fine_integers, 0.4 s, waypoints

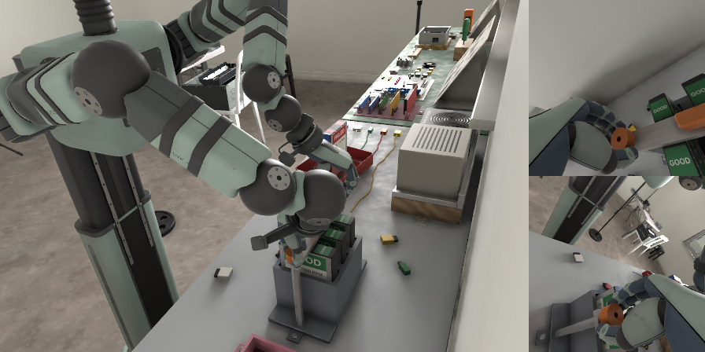R 507 -116 185, -1 0 -100, -69 73 1, 22, tips 13 21 104, 18 56 105, 3 57 105, -11 53 103. L 510 87 187, -1 0 -100, -89 -45 1, 23, tips 13 -21 104, 18 -57 105, 4 -57 105, -10 -56 102. Base. Camera 758 -570 650, -46 73 -51, 87 48 -11
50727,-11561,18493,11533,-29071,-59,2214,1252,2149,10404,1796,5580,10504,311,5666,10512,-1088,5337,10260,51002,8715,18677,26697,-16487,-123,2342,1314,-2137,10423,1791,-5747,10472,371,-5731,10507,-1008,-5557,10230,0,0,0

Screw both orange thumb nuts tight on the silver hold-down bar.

50536,-11255,18616,-635,-31294,-2,615,1494,4037,9841,1699,4552,10184,382,5009,10304,-1087,5137,10256,50908,8794,18654,18281,-25487,-64,589,1538,-4782,9387,1750,-4270,10012,333,-4829,10173,-1008,-5335,10234,6,-11,0
